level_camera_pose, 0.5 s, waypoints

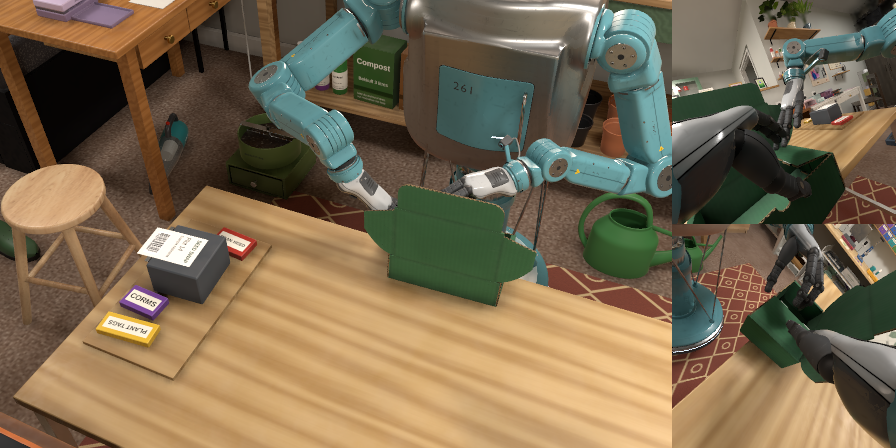R 31 916 971, -21 98 7, 91 22 -36, 28, tips 55 104 74, 26 141 100, 4 154 102. L 192 906 1005, -68 74 -1, 60 56 57, 75, tips 16 -2 125, 21 -92 125, 4 -92 125. Base. Camera 1728, -2 68 73, 100 2 0
R508729493479598507591522464028t500500500i500500500m500500500 L548726501432574499560556557075t500500500i500500500m500500500 B500500500

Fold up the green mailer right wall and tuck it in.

R508729493479597508590522464028t500499500i501503495m499499502 L546732500437577499557547567075t499499499i500501500 B500499500
